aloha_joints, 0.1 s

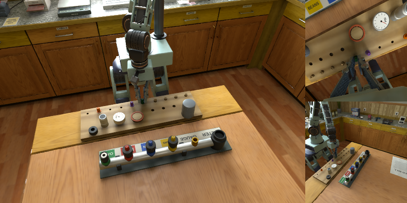R joints -49 17 -62 140 27 35 -26, 324 -44 55, 0 0 -100, -16 -99 0, 13. Torso joints 352. Base. Camera 976 -139 694, -69 15 -71, 23 97 -2
[-0.852, 0.294, -1.082, 2.450, 0.467, 0.603, -0.449, 0.09, 0.352, 0.000, 0.000, 0.000]

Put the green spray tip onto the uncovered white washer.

[-1.047, 0.209, -1.281, 2.399, 0.310, 0.708, -0.293, 0.06, 0.351, 0.000, 0.000, 0.000]
